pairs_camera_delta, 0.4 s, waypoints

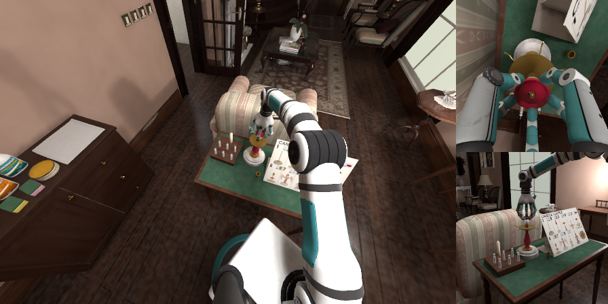R 189 -113 888, 0 55 83, -85 44 -29, 51, tips 0 -33 146, 32 -10 146, 20 27 146, -20 28 146, -32 -10 146. Base. Camera 1705, 0 -56 -83

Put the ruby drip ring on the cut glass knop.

position x=+1 y=+2 z=+2 grip=-23 thumb thumb_x=+0 thumb_y=+7 thumb_z=-3 index index_x=-9 index_y=+2 index_z=-3 middle middle_x=-5 middle_y=-8 middle_z=-3 ring ring_x=+6 ring_y=-9 ring_z=-3 little little_x=+8 little_y=+4 little_z=-3 | base forward=+0 left=+0 turn_left=+0.0
